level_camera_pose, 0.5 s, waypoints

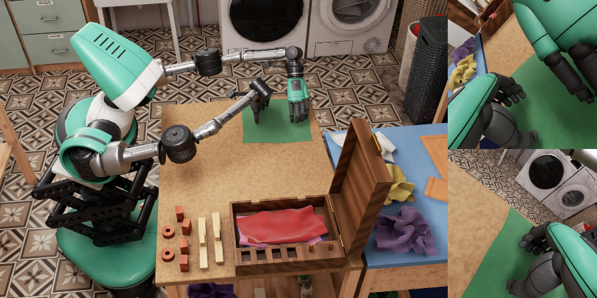R 75 1141 1352, 3 100 0, 0 0 100, 56, tips 15 11 124, 21 82 125, 4 82 125, -12 83 122, -27 84 109. L 211 1145 1354, 5 100 -1, -1 1 100, 56, tips 15 -11 124, 21 -82 125, 4 -82 126, -13 -83 122, -28 -85 109. Base. Camera 1171, -3 70 72, 100 4 0
R519785588503600500500500600056t500500500i500500500m500500500r500500500l500500500 L553786589505600499499501600056t500500500i500500500m500500500r500500500l500500500 B500500500

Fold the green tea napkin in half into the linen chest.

R519787588503600500500500600056 L553788589505600499499501600057m500499500l500501500
